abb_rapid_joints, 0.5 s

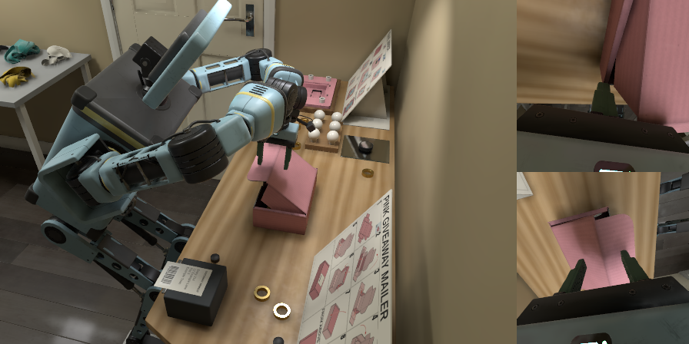R joints 155 15 -100 89 -60 90 -15, 491 -24 179, -6 0 -100, -100 5 5, 63. L joints 134 38 -90 105 -66 90 -119, 465 133 89, -24 -15 -96, -9 -98 18, 0. Torso joints 253. Base. Camera 627 -961 844, -15 79 -59, 98 19 0
T_ROB_R: MoveAbsJ [154.5,14.7,-99.7,89.5,-59.8,89.7,-15.0], vmax, fine, tool0;
T_ROB_R: g_MoveTo 63.3;
T_ROB_L: MoveAbsJ [134.4,38.3,-90.2,104.9,-66.3,90.3,-119.2], vmax, fine, tool0;
T_ROB_L: g_MoveTo 0.0;
Set_torso [253.3];
Set_base [0.0,0.0,0.0];

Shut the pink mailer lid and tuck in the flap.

T_ROB_R: MoveAbsJ [153.6,14.7,-100.4,90.8,-60.9,87.6,-12.6], vmax, fine, tool0;
T_ROB_L: MoveAbsJ [136.4,28.5,-93.4,79.7,-69.6,97.7,-132.8], vmax, fine, tool0;
Set_torso [252.2];
Set_base [0.1,0.0,0.0];
